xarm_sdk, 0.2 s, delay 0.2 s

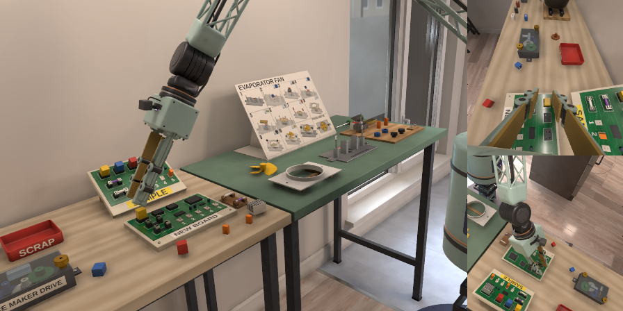R 783 -572 97, 53 -8 -84, -15 -99 0, 38. Base. Camera 1129 230 446, -60 -74 -31, -75 65 -8
arm.set_servo_cartesian([783.2, -571.7, 97.5, -179.7, -32.7, -8.7])
arm.set_gripper_position(182)
base.move(0.0, 0.0, 0.0)

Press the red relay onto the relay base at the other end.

arm.set_servo_cartesian([783.6, -539.1, 109.6, -178.7, -32.3, -26.8])
arm.set_gripper_position(181)
base.move(0.1, 0.0, 0.0)
